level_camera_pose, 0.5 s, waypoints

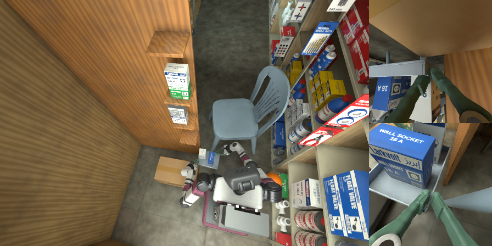R 146 1609 500, -74 67 -5, 8 17 98, 3. L -57 1611 429, 45 64 62, -88 21 42, 3. Camera 1888, -10 88 46, 99 11 0
R537902375426567495508517598003 L486903357545564562412521542003

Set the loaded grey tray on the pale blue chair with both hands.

R540876376426567493506517598000 L490877358528568568405508531000
